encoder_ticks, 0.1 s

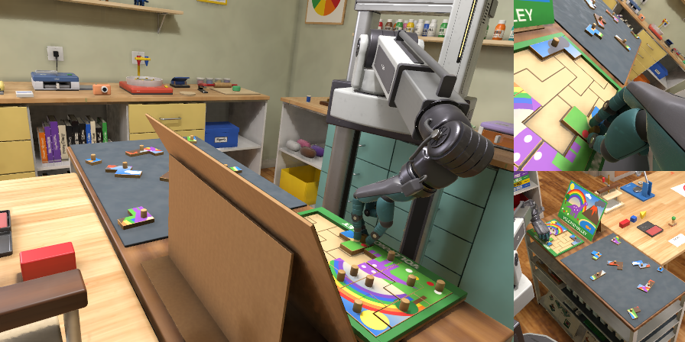R joints -31 78 164 -26 -104 134, 580 215 31, 1 1 -100, -24 -97 -1, 4, tips 15 39 122, 24 60 122, 6 56 123, -8 30 72, -17 31 64. Torso joints 645. Base. Camera 1194 398 360, -76 -56 -34, -62 78 9
1696,2936,164,1751,866,3575,4,15,39,122,24,60,122,6,56,123,-8,30,72,-17,31,64,645,0,0,2048

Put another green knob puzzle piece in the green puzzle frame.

1696,2936,164,1751,866,3575,0,15,42,121,23,56,121,6,55,122,-8,30,72,-17,31,65,645,0,0,2048
